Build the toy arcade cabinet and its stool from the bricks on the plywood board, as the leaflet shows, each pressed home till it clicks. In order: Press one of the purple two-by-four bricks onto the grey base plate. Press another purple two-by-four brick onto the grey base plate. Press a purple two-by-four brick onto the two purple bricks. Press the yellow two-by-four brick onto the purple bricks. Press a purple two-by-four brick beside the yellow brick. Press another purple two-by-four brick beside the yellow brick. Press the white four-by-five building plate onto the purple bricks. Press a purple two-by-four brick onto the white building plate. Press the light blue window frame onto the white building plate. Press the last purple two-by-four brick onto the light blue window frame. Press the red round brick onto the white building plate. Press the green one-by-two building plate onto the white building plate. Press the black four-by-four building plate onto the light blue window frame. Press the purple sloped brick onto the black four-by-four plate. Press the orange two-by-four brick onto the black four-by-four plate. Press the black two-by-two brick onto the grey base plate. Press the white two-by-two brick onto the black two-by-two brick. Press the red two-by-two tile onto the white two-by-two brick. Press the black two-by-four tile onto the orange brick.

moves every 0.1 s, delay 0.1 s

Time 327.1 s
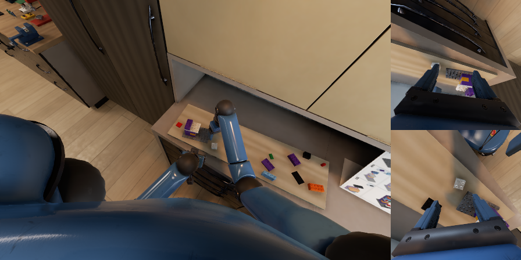C560 R530686346499600502409500459077e545646270 L499688320514586548404500529077e431653240

R550509481501481500500 L512477503500501500500
R549509481501481500500 L528481508499502501500
R549508481500481499500 L544491512498503501500
R549507481500481499500 L551501514497504501500
R548507480501481499500 L552507514497504502500
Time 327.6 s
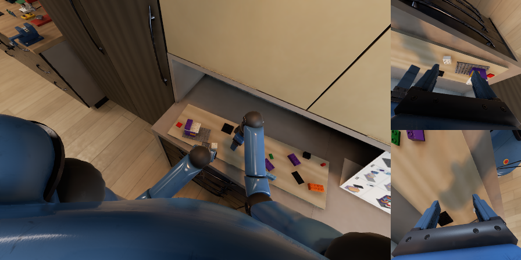C560 R560691334498600503431501427077e555652255 L517681324515588545406500533077e446656254

R546507478501481499500 L552509511497504502500
R545505476501481498500 L553509507497505501500
R545504474500482498500 L553509501497505500500
R545504472500482499500 L553509494497505501500
R545503470500483499500 L552509488498505501500
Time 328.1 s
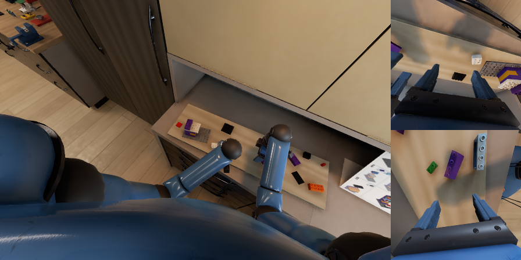C560 R586694321498600504461503408077e559654246 L546686327516591539409498541077e469653267

R544502468499484498500 L551510483498505500500
R543501466499484498500 L549510478497504500500
R542501465499483499500 L547509475497504501500
R541500464499483499500 L535506479498503500500
R538499466499485498500 L515503490
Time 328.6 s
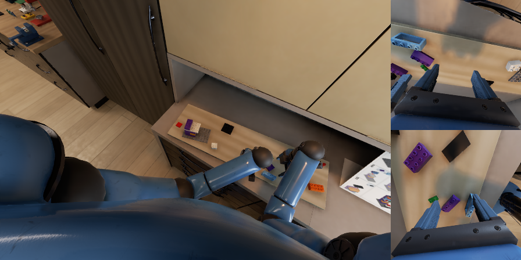C560 R609694302498600503491503400077e561655240 L571691316517592534412499547077e486646269

R523499479499491499500 L502501498
R507499493499497499500
hold
hold
hold
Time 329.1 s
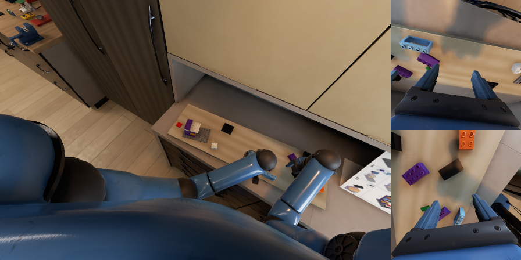C560 R615694296500600502499502400077e562655239 L572691315518593534412500548077e487646269

hold
R499500500500504500500 L487500502500504502464
R497500501500508500500 L473501506500507503500
R494500501500512500500 L461502509500510504500
R493500501500516500500 L453503510499512506500
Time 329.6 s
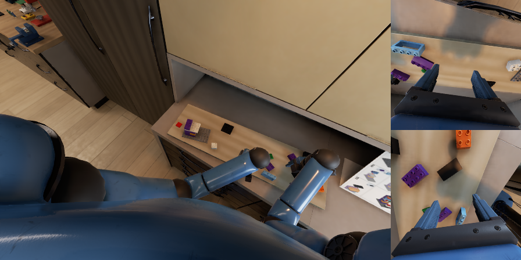C560 R614694296500600502488502401077e561655239 L562692317517593532417496556071e479649268

R493500500500518500500 L449503511499513506500
R493500500500519501500 L449503511499513506500
R493501500499519501500 L449503512499514507500
R493501501499519500500 L449503513499515507500
R493501501500519500500 L449504514499515506500
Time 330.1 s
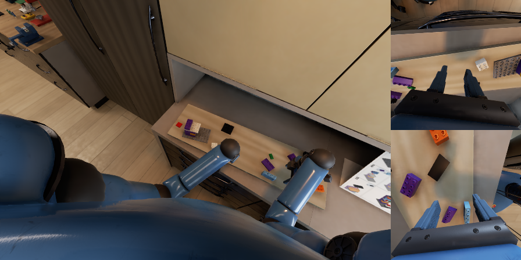C560 R610695297500600501454501411077e559655238 L534693324514596526436489576041e461654264

R493500501500519500500 L450504515499515506500
R492500500500519500500 L451503517499515506500
R493501500500519501500 L451503518499515506500
R493501500500519501500 L451503520499515506500
R493501501500519500500 L453502521499515505500
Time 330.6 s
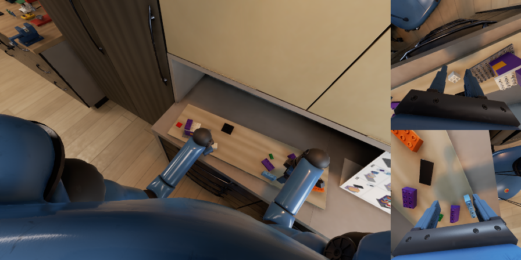C560 R606695297499600501425500434077e558655236 L506695334511597520462486591041e452655260

R493501501500519500500 L453503522499514505500
R493500501500519500500 L453503523499514505500
R493500500499519500500 L453503525499513505500
R493501500499519500500 L454503526498513504500
R493501501500518501500 L455503527498513504500
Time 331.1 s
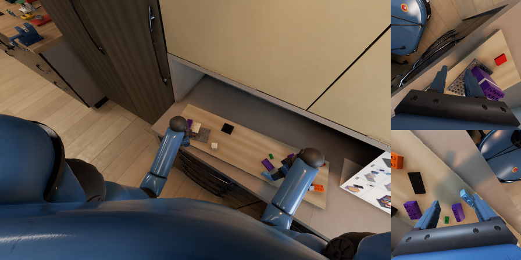C560 R602696297500600500406500465077e556656235 L480697347508599514488487598041e451655264

R493501501500518501500 L455503527499513504500
R493501500500519500500 L455502527499512504500
R493500500500519500500 L456502528498512504500
R493500501500519500500 L457502528498512503500
R493501501500519500500 L460502527498512503500
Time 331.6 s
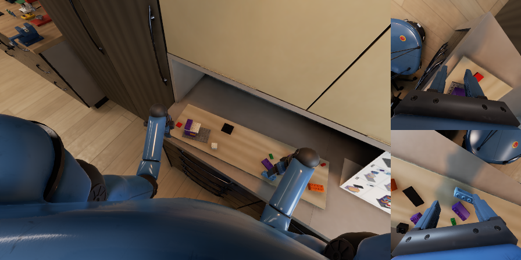C560 R599696298500600500400500497077e555656233 L458698360505599509510490599041e450654274

R493501500500519500500 L468502522499510503500
R493501500500519500500 L478501515500507502500
R493501500500519500500 L489500507500504501500
R493500500500518500500
R493500500500517500500 L500499500
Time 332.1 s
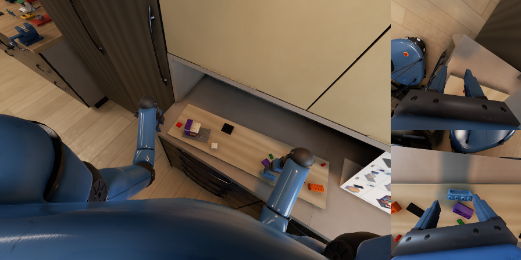C560 R595697298500600500406500533077e554656232 L446699368504600507524492597041e447651285

R494500500500516501500
R496501500500512501500
R497501500500507500500
R499500500500503500500
R500499500500501500500
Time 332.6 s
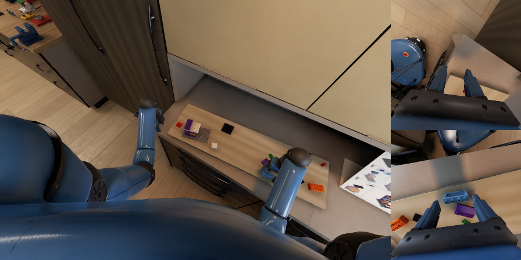C560 R593697298500600500415500553077e553656231 L446699369504600507524492597041e447651285

hold
hold
R500508500
R500516500
R500517500
R500514500
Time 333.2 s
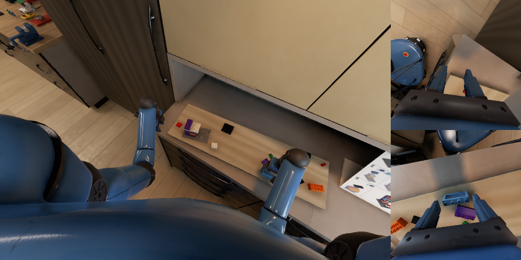C560 R593701298500600500415500553077e553656230 L446699369504600507524492597041e447651285

R500508500
hold
hold
R500500500500500500474
hold
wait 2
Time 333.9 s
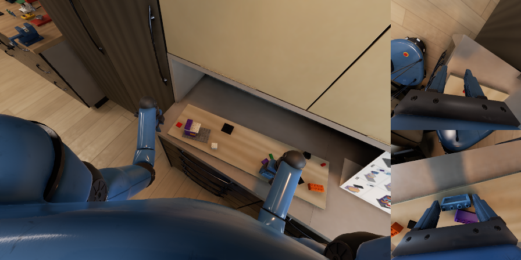C560 R593705298500600500415500553070e553656230 L446699369504600507524492597041e447651285

hold
hold
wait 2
R493491505500503500500
R485483510500506500500
R473484519500510500500
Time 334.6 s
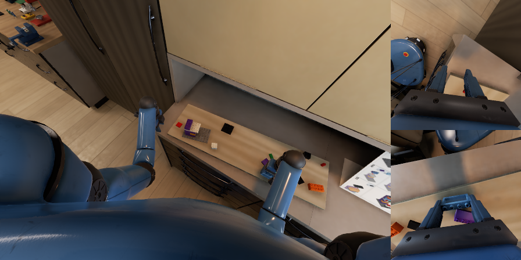C560 R591702300500600500417500556063e553656231 L446699369504600507524492597041e447651285

R463488525500514500500
R458490528500516500500
R458491529500516501500
R458492529500516501500
R458491529500516501500
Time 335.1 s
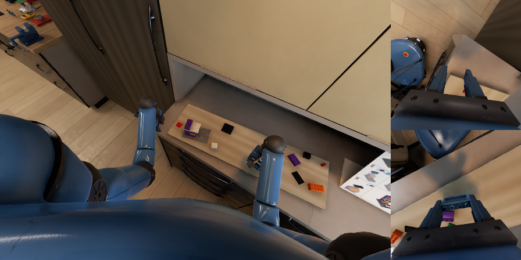C560 R570696314501600500435501576063e555655239 L446699369504600507524492597041e447651285

R458491529500516501500
R458491529500516501500
R458491529501516501500
R458491528501516500500
R458491528500516500500
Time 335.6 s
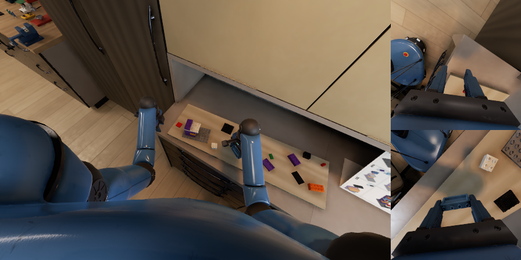C560 R549691328500600499458501591063e552653251 L446699369504600507524492597041e447651285

R458490529500515501500
R459490529501515501500
R459491529501516500500
R458491528500516500500
R458490528500516501500
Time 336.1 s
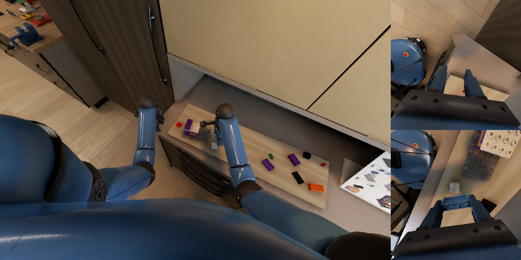C560 R526687344501600500487500599063e544647269 L446699369504600507524492597041e447651285

R459490528501516501500
R459490528501516500500
R461491527500515500500
R464492525500513501500
R473493519501510501500
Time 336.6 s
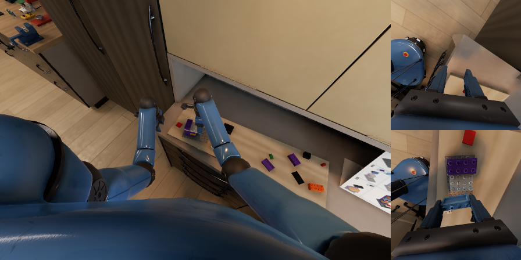C560 R504682360501600499517501599063e532633286 L446699369504600507524492597041e447651285

R482495512501507500500
R491498505
R498499501
R501499500
hold
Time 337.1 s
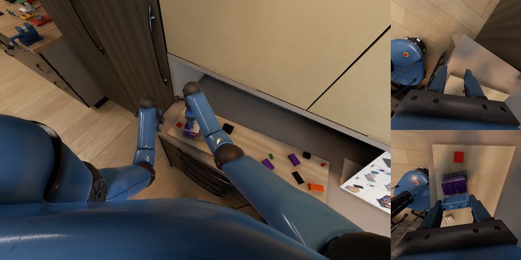C560 R495680366500600500528500596063e526625292 L446699369504600507524492597041e447651285

hold
hold
R500503500
R500507501
R500509501
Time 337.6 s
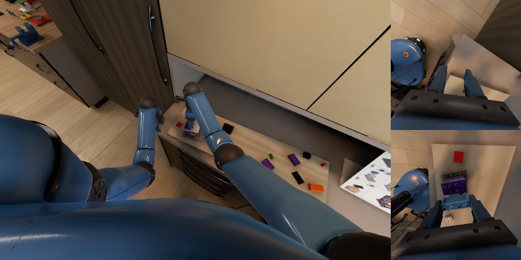C560 R495681366500600500528500596063e526625293 L446699369504600507524492597041e447651285

R500510500
R499510500
R499508500
R499505500
R500505500
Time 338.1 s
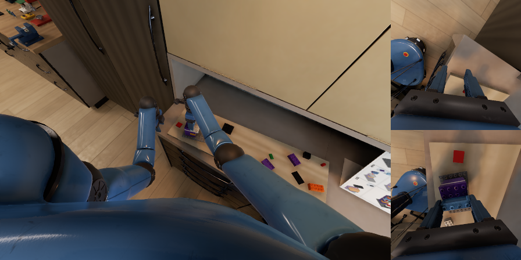C560 R495686366500600500528500596063e526625293 L446699369504600507524492597041e447651285

R500505499
R501508499
R501512498
R502516497499500499500
R502513498
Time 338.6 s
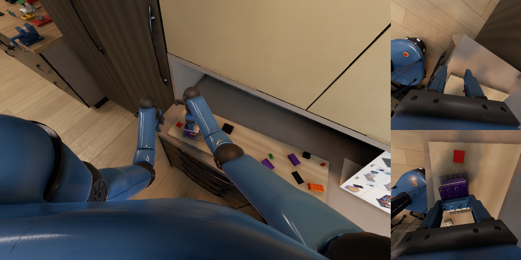C560 R495687367500600500528500596063e526624294 L446699369504600507524492597041e447651286

hold
hold
hold
R501506499499500500500
R500501500500500500510
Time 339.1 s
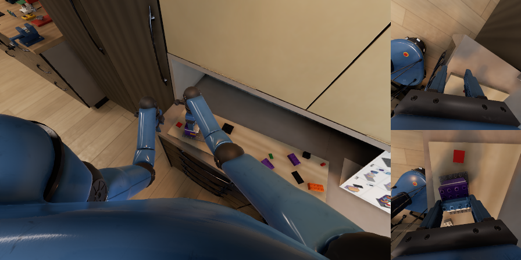C560 R495687367500600500528500596063e526624294 L446699369504600507524492597041e447651286

R500500500
hold
hold
hold
R500499500
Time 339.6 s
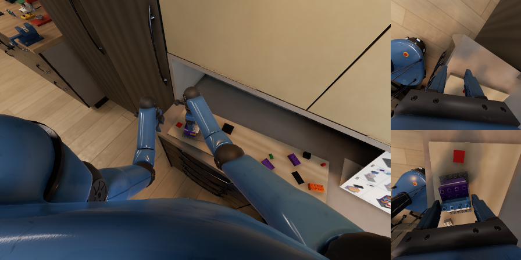C560 R495687366500600500528500596073e526625293 L446699369504600507524492597041e447651285

R502499499500500500504
R511495496500499500500
R523492492500497500500
R536497488500496500500
R546504485500495500500
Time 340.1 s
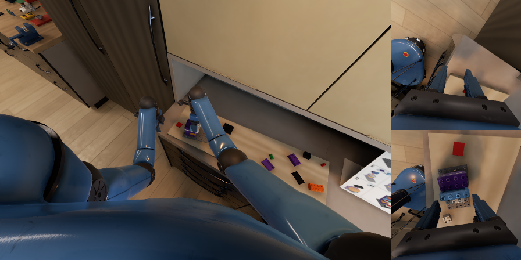C560 R502685364500600500525500597077e529629290 L446699369504600507524492597041e447651285

R550506484500494500500
R550506483500494500500
R550507483499494500500
R550507484499494500500
R549506484500494499500
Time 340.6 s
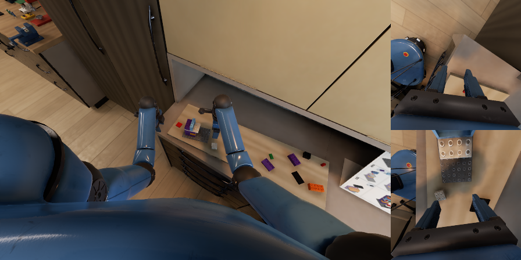C560 R532689354499600500513500599077e545643276 L446699369504600507524492597041e447651285

R549506483500494499500
R550507484500494500500
R550507484500494500500
R550506484500494499500
R549506484500494499500
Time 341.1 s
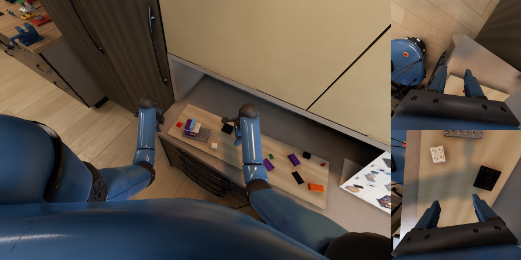C560 R556692346499600500502500600077e553647268 L446699369504600507524492597041e447651285

R549506483500494499500
R550506483500494499500
R550506483499494500500
R549506484499494500500
R549506484500494499500
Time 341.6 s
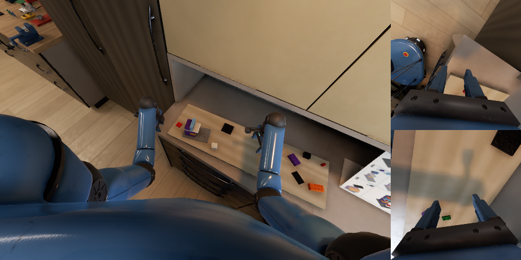C560 R584695336499600500490500600077e561650261 L446699369504600507524492597041e447651285

R550506484500494499500
R550506484500494499500
R549506484500494499500
R549506484500494500500
R549506484500494500500
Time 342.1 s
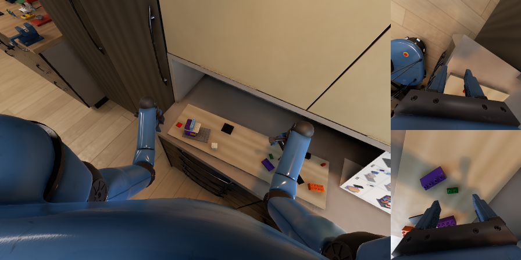C560 R614699327499600500478500597077e572649260 L446699369504600507524492597041e447651285

R547505485500495499500
R542504486500495499500
R531503490500496499500
R520502493
R510501497500499500500
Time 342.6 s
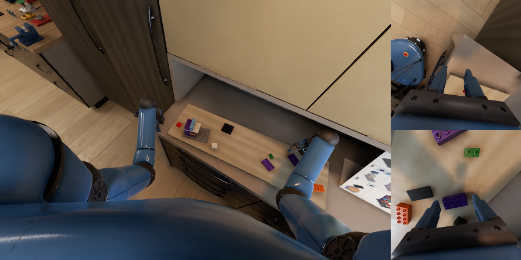C560 R633702320500600500470500595077e579646260 L446699369504600507524492597041e447651285

R503500499
hold
hold
hold
R498505501500498500500
R497511501500496500500
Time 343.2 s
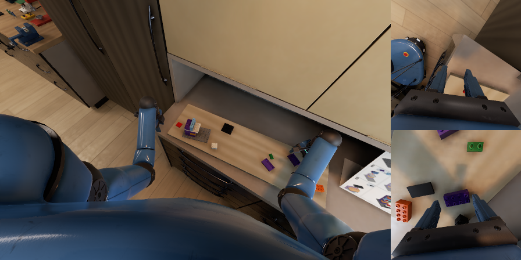C560 R634702320500600500469500595077e581646261 L446699369504600507524492597041e447651285

R498515501
R500515501500499499500
R500509500
R500503499
hold
